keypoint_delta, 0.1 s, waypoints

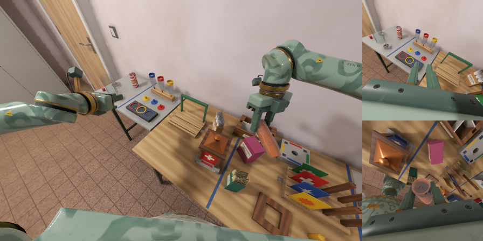R 277 332 263, 8 96 -28, 96 0 26, 39. L -258 299 388, 17 49 86, 98 0 -19, 19. Base. Head 6 49. Camera 629, 0 75 66, 100 0 0

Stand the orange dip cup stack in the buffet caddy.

R566496508485510571477510566 L499500500502499499502500499 B500500500 E499499
